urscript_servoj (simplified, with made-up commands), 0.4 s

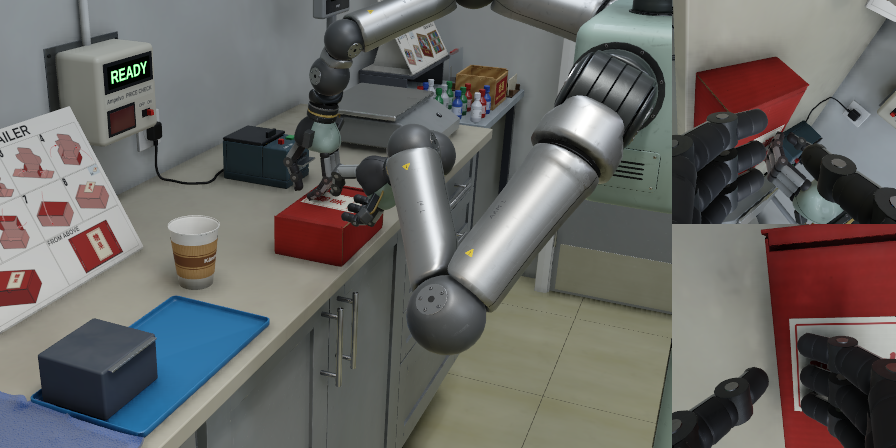R joints 107 10 -124 73 -59 15 -27, 667 -85 1000, 18 1 -98, -98 -4 -18, 21, tips 0 -20 145, 23 18 147, 0 19 147, -23 18 146. L joints 22 42 -30 141 -61 -60 -50, 502 93 1062, 75 -36 -55, 65 29 70, 23, tips 0 21 145, 23 -20 147, 0 -20 147, -23 -20 147. Torso joints 802. Base. Camera -88 1413 1598, 39 -84 -37, -90 -43 2
right: servoj([1.8593, 0.1766, -2.1662, 1.2752, -1.0314, 0.2623, -0.4674])
right: rq_move(213)
right: set_thumb([0.000, -0.020, 0.145])
right: set_index([0.023, 0.018, 0.147])
right: set_middle([0.000, 0.019, 0.147])
right: set_ring([-0.023, 0.018, 0.146])
left: servoj([0.3839, 0.7298, -0.5170, 2.4652, -1.0727, -1.0390, -0.8707])
left: rq_move(208)
left: set_thumb([0.000, 0.021, 0.145])
left: set_index([0.023, -0.020, 0.147])
left: set_middle([0.000, -0.020, 0.147])
left: set_ring([-0.023, -0.020, 0.147])
set_torso([0.802])
set_base([0.000, 0.000, 0.0000])

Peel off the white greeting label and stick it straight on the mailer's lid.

right: servoj([1.8551, 0.1778, -2.1671, 1.2769, -1.0268, 0.2558, -0.4658])
right: set_thumb([0.000, -0.019, 0.145])
right: set_index([0.023, 0.020, 0.148])
right: set_middle([0.000, 0.019, 0.148])
left: servoj([0.3886, 0.7939, -0.4668, 2.4781, -1.1333, -0.9334, -0.7498])
left: set_thumb([0.000, 0.021, 0.144])
left: set_ring([-0.023, -0.021, 0.147])
set_base([0.000, 0.000, -0.0006])
